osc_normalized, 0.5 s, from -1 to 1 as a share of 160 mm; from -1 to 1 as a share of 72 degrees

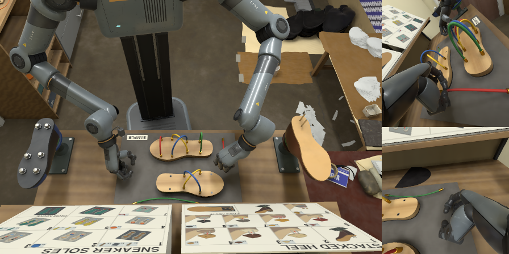R 486 -120 45, 10 62 -78, 83 -49 -28, 7, tips 18 30 108, 25 63 109, 6 44 75, -13 40 67. L 542 228 63, 12 1 -99, -27 96 -2, 0, tips 17 -37 108, 24 -51 109, 6 -44 69, -13 -41 61. Base. Camera 866 6 998, -47 12 -87, 19 98 3

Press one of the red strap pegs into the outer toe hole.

[0.000, 0.000, 0.000, 0.000, 0.000, 0.000, 0.85, 0.000, 0.000, 0.000, 0.000, 0.000, 0.000, 0.000, 0.000, 0.000, 0.000, 0.000, 0.000, 0.042, -0.405, 0.427, -0.008, 0.141, 0.328, 1.00, -0.001, -0.029, -0.016, -0.006, 0.025, -0.021, 0.000, 0.000, -0.024, 0.000, -0.006, -0.017, 0.000, 0.000, 0.000]
